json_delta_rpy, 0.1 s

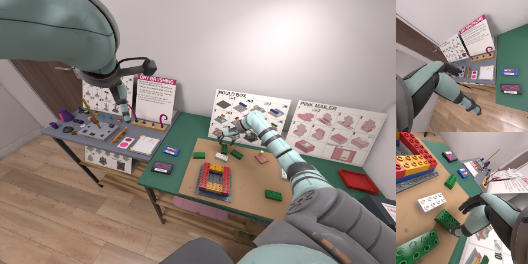R 454 -465 66, 0 0 -100, 67 74 -1, 43, tips 13 12 105, 18 68 105, 3 67 105. L 475 -44 397, 0 0 -100, -100 0 0, 81, tips 13 10 103, 18 -89 104, 3 -90 105. Base. Camera 120 -48 599, 62 -41 -67, -52 -85 5

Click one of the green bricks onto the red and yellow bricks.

{"right": {"position": {"x": -0.4, "y": 0.8, "z": -8.5}, "grip": 0.53}}
